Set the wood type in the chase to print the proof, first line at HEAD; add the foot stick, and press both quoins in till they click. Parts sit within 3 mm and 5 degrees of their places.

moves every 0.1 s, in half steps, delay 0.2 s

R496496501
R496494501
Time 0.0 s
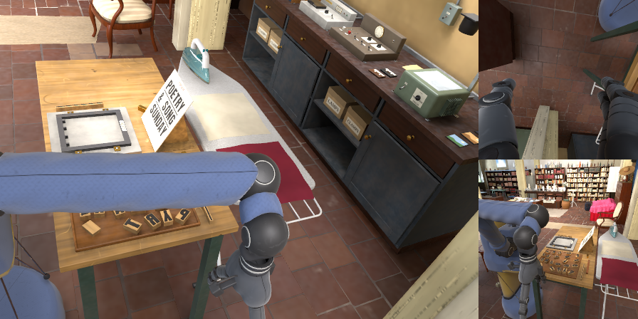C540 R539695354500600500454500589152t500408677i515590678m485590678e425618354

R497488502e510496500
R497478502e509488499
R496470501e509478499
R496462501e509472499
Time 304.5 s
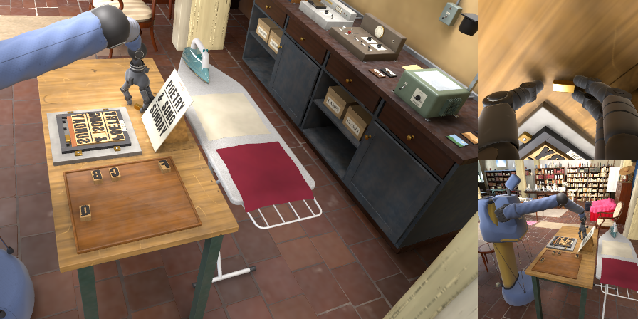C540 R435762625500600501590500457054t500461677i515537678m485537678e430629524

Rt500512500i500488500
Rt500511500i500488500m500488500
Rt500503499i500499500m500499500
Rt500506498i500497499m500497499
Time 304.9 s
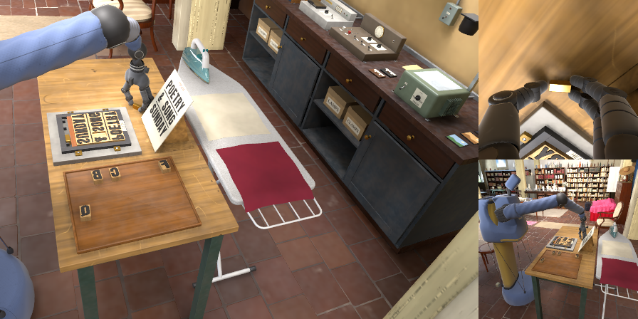C540 R435762625500600501590500457034t500471677i515528678m485528678e430629524

Rt500509496i500495497m500495497
Ri500493498m500493498
R497496500t500510497i500492498m500492498
R494490495500502500500
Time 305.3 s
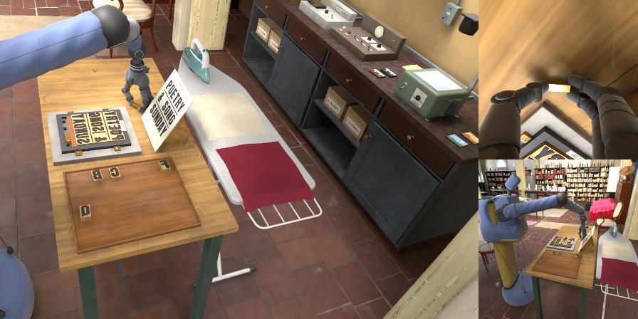C540 R435762625500600500590500457032t500473676i515527678m485528678e430629524

R488480489500504500500m500491498
R474466477500508497500
R456456462502512496500
R438450446504518495500
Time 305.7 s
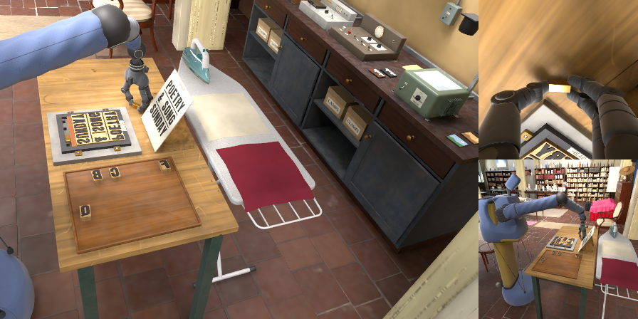C540 R433760623500600501589500455031t500473676i515527678m485527678e432626521

R426452432503524493500e518462456
R416464422501528494500e514466461
R407474416501530494500
R404488411500532493500
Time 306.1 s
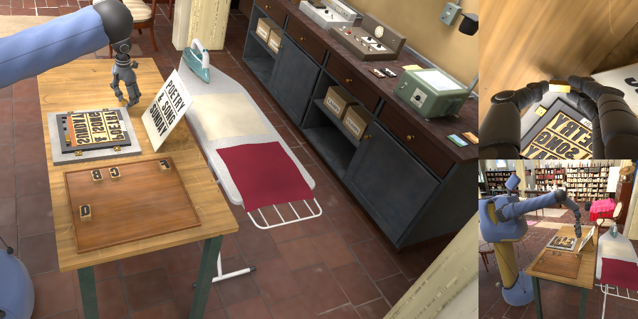C540 R418750609506600503580497440031t500473676i515526678m485527678e436617510

R404496411500532493500
R402500412500532493500e496492501
R405500413499530491500
R405500417499530491500
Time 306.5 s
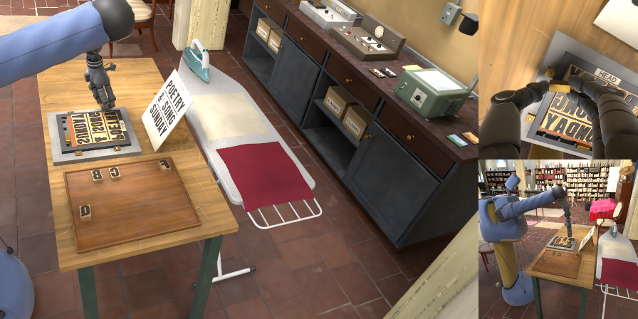C540 R400748593512599503566494425031t500473676i515526678m485527678e437613506

R413500422497528492500e467472530
R430504434497524495500e454456535
R442504448497520495500e461468532
R460506467496512498500
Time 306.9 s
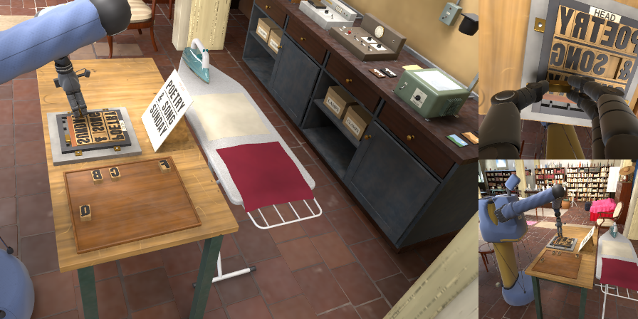C540 R382748576519598500548491413031t500473676i515526678m485527678e430607512

R476506480497508500500
R489504491
hold
hold
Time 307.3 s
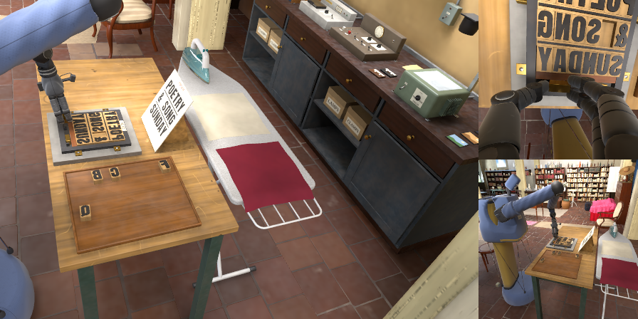C540 R375750569521598498540489409031t500473676i515526678m485527678e427606515

hold
hold
hold
R497498502
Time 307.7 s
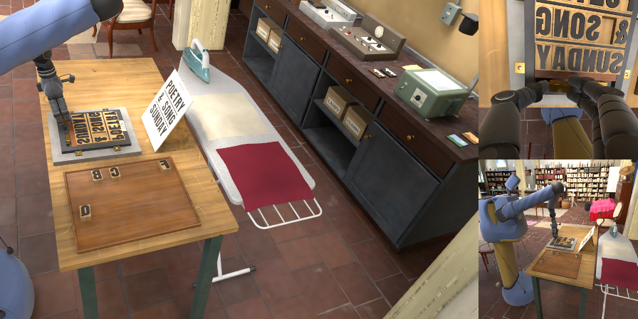C540 R374750569520598497540489409031t500473676i515526678m485527678e427606515

hold
hold
hold
R494506502499500496500
R492514503499502491500
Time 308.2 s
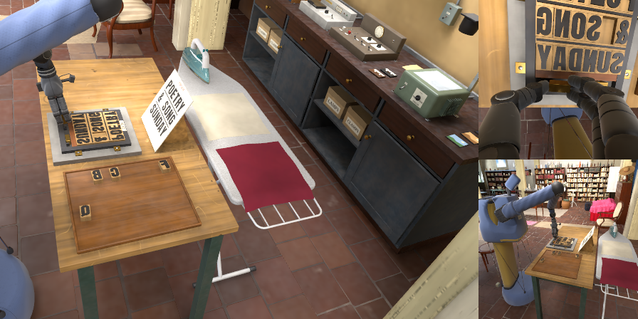C540 R374750569521598497540489409031t500473676i515526678m485527678e427606516

R492516503499500488500
R494512502502500489500
R494506502504500495500
R493502505506500501500
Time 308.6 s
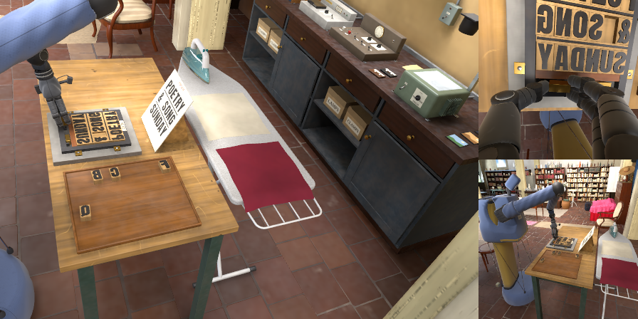C540 R373753570528596498539487409031t500473676i515526678m485527678e422607523

R496500501512500506500
R498498497515500511500
R499500496510500515500
R499502498503500515500
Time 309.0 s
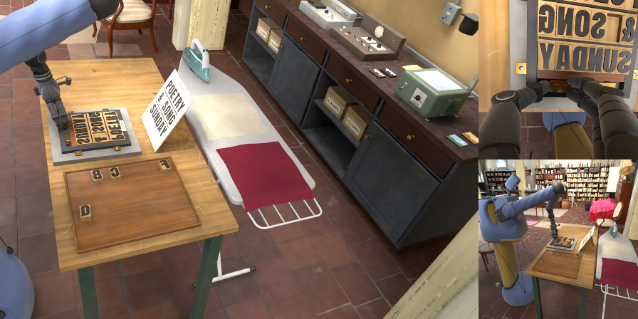C540 R373753570523597504539494408031t500474676i515527678m485527678e427608518

R501504502496500522500
R504504502492500527500e556530437
R507504503493502525500
R504502502494500516500
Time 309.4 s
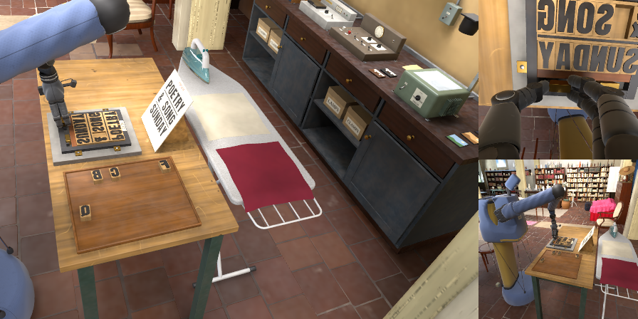C540 R374754570509600502540498408031t500473676i515526678m485527678e436613507

R500500503497500510500
hold
hold
hold
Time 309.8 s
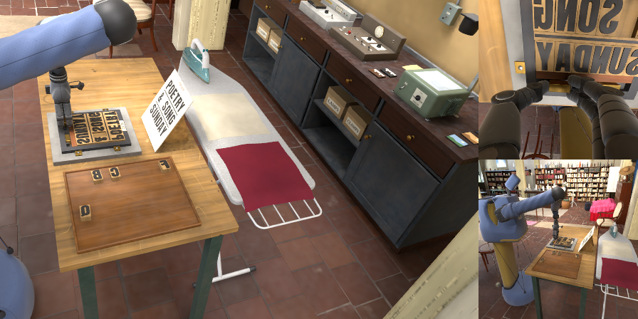C540 R375754570501600499539499408031t500473676i515526678m485527678e440615503

Rt500505499i500496499m500496499
Rt500501500i500499500m500500501
Rt500499500i500502500m500502500
Rt500497500i500503500m500503500
Rt500496500i500504500m500504500
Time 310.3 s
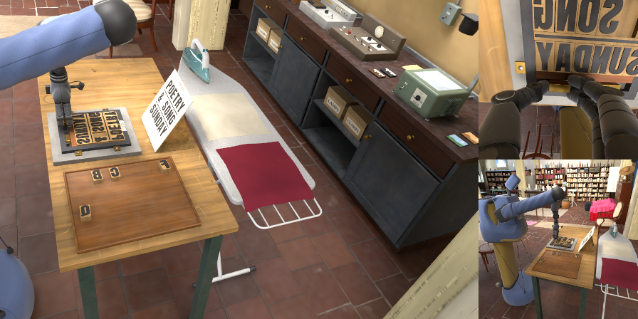C540 R375754570501600499539499408033t500472677i515528678m485528678e440615503

R497500500m500504500
Ri500503500m500504500
Ri500503500
R497496500i500503500m500503500
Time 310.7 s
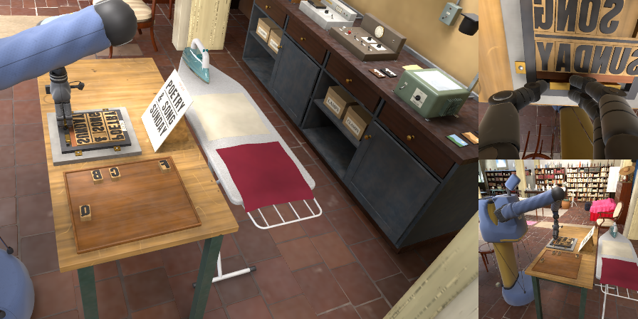C540 R375754570501600499539499408039t500468677i515530678m485531678e440615503

R497490500
R499480496497500500500i500501500m500500501
R502472486493500497500t500499500
R507476478492500496500i500499500m500498500
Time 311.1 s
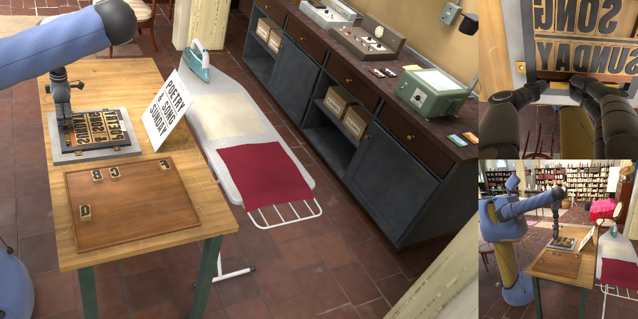C540 R375751569501600498539498408042t500468677i515532678m485533678e440614502

R511486470m500499500
R512496472
R508506477
R504512488
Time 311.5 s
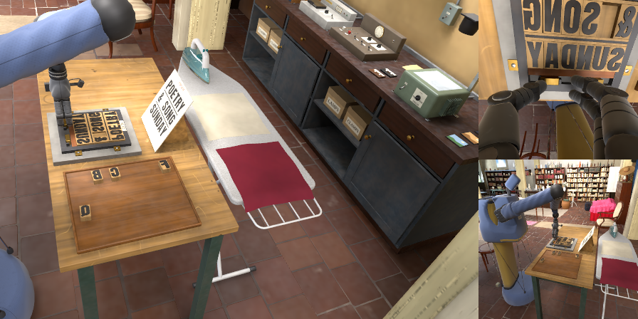C540 R377749564502600495539495408042t500467677i515532678m485532678e440611499

R499516496
R496514501
R497516500
R499516498
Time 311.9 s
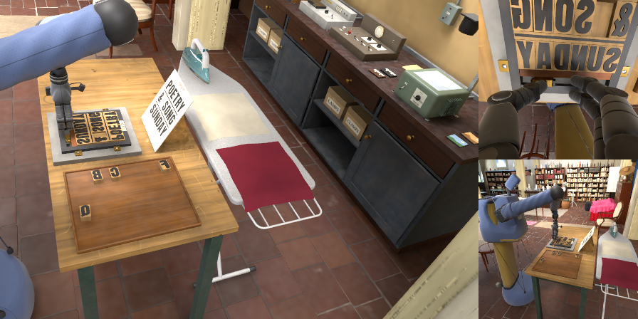C540 R378752562502600496539496408040t500469676i515531678m485532678e441613498

R499516498t500497501
hold
Rt500496502
Rt500495503
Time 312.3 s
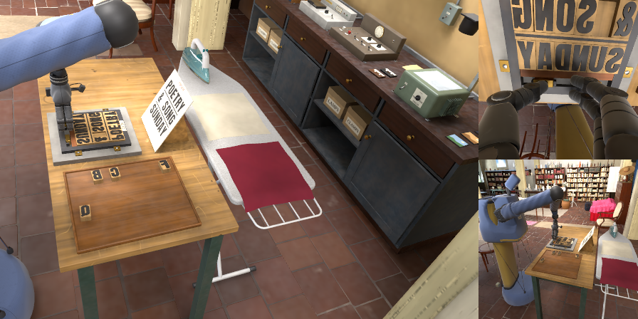C540 R378752563501600497540497408039t500470675i515531678m485532678e442614497

hold
R498514497t500494503
R498512497t500483503i500509501m500509500
R498506497t500472502i500517501m500517500e494496512
R497500500t500467501i500517500m500517500
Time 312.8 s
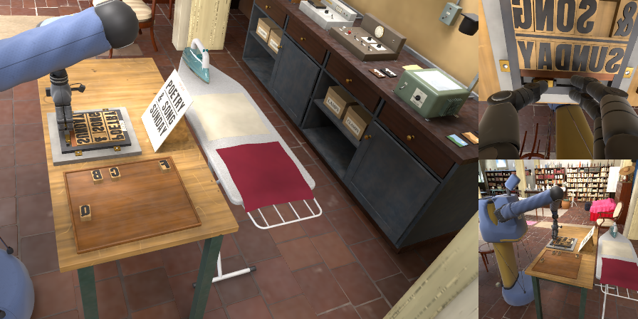C540 R378752562501600497540497408042t500469676i515533678m485533678e442614496

R495494503t500466500
R498482504496506498500t500476498
R506464505499516498500t500502500i500502500
R515448507502530499500t500513501
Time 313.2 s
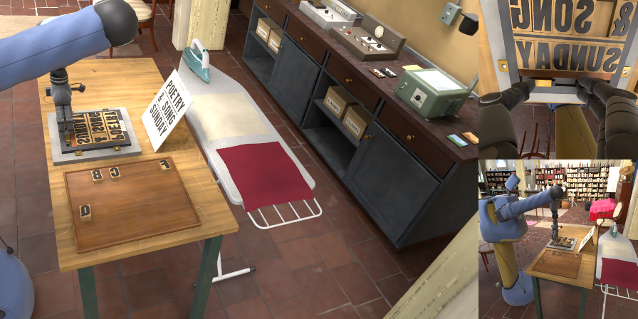C540 R378751562502600496539495408090t500436677i515549678m485549678e441611497

R521438510503544500500t500514501
R525434514503554500500t500508500
R527432518503558500500e506474459
R526440516503556500500e505476462
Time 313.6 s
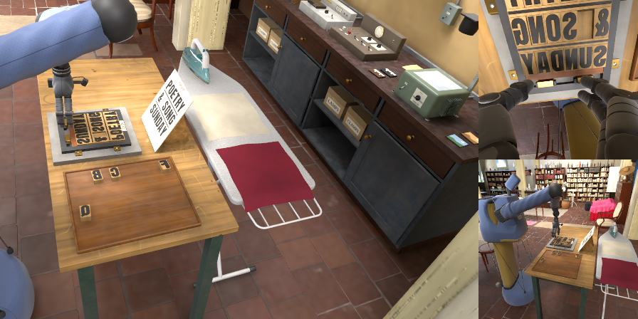C540 R382740564501600497514497401082t500446677i515550678m485550678e442606489

R525446514503552500500t500501500e505480465
R521458512502544499500e504488475
R513472508502530499500
R506484505502516499500
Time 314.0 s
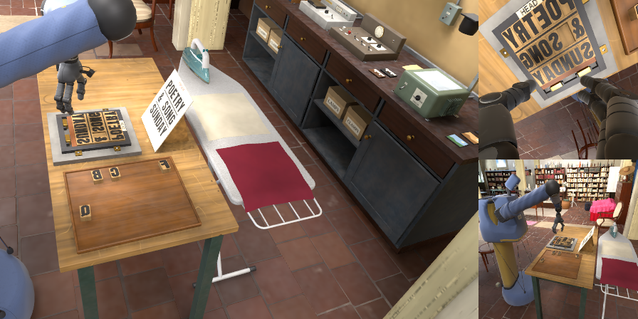C540 R388728567500600499474499404080t500448677i515550678m485550678e443601482

R500492503
hold
hold
hold
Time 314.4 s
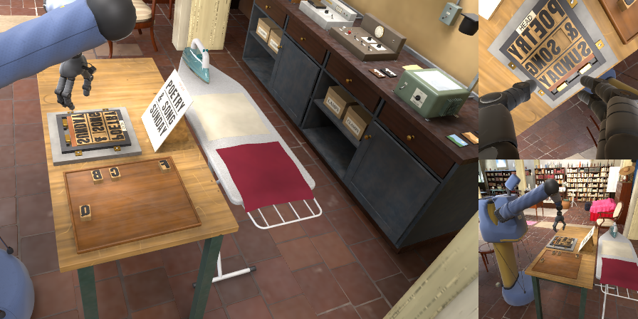C540 R390725568500600500463500407080t500448677i515550678m485550678e443601481

hold
hold
hold
hold
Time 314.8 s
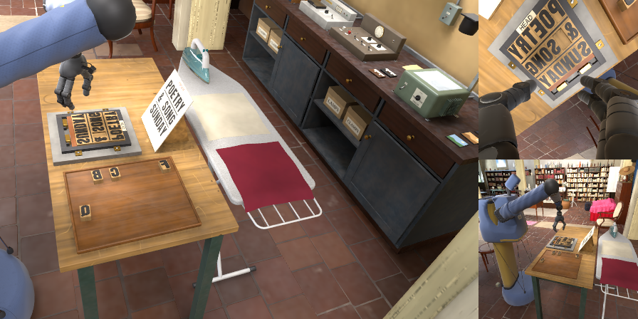C540 R390725568500600500464500407080t500448677i515550678m485550678e443601481

hold
hold
hold
hold
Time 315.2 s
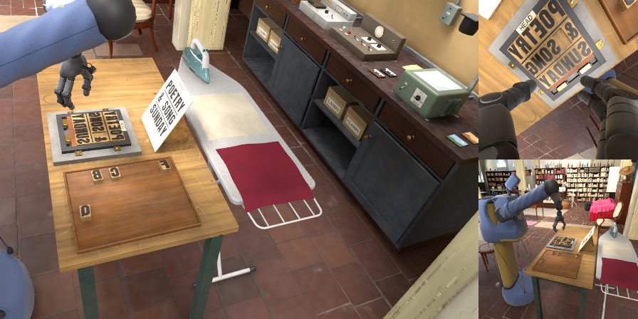C540 R390725568500600500464500407080t500448677i515550678m485550678e443601481

done
